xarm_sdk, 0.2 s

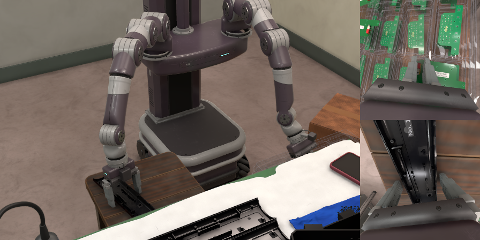R 489 -528 438, 18 3 -98, -19 98 0, 93. L 616 171 352, 58 20 -79, -3 -96 -26, 18. Camera 1667 -945 1547, -74 39 -55, 48 88 -2
right.set_servo_cartesian([489.5, -527.6, 438.0, -179.8, 10.2, -169.2])
right.set_gripper_position(841)
left.set_servo_cartesian([616.5, 171.1, 351.9, -161.6, -33.7, -12.4])
left.set_gripper_position(163)

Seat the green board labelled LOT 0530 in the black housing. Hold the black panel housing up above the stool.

right.set_servo_cartesian([489.0, -527.3, 437.9, -179.8, 10.2, -169.2])
right.set_gripper_position(546)
left.set_servo_cartesian([616.9, 170.6, 351.9, -161.6, -33.7, -12.3])
left.set_gripper_position(25)
